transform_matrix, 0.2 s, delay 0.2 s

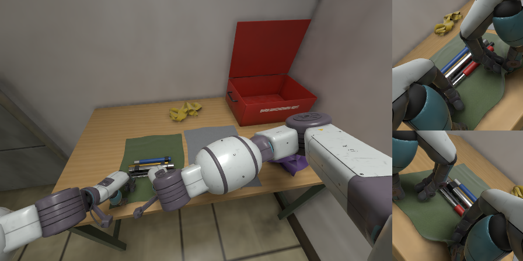R 494 63 817, 2 1 -100, 96 29 2, 0, tips 22 52 149, 29 70 151, 6 73 152. L 500 196 822, 6 -3 -100, -92 39 -7, 23, tips 21 -36 153, 30 -79 155, 6 -79 154. Base. Head -12 45. Camera 205 -17 1421, 69 -15 -71, -21 -98 0
right matrix: -0.293 0.956 0.023 0.494 0.956 0.293 0.005 0.063 -0.001 0.023 -1.000 0.817; gripper: 0.000; thumb: 0.022 0.052 0.149; index: 0.029 0.070 0.151; middle: 0.006 0.073 0.152
left matrix: -0.391 -0.918 0.064 0.500 -0.920 0.390 -0.026 0.196 -0.001 -0.069 -0.998 0.822; gripper: 0.023; thumb: 0.021 -0.036 0.153; index: 0.030 -0.079 0.155; middle: 0.006 -0.079 0.154
base: 0.000 0.000 0.000
head: -0.211 0.786

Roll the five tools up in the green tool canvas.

right matrix: -0.292 0.956 0.024 0.498 0.957 0.292 0.005 0.063 -0.003 0.024 -1.000 0.813; thumb: 0.025 0.068 0.143; index: 0.029 0.060 0.148; middle: 0.006 0.068 0.151
left matrix: -0.390 -0.918 0.068 0.501 -0.921 0.389 -0.027 0.197 -0.001 -0.073 -0.997 0.818; gripper: 0.026; thumb: 0.022 -0.033 0.155; middle: 0.006 -0.080 0.155
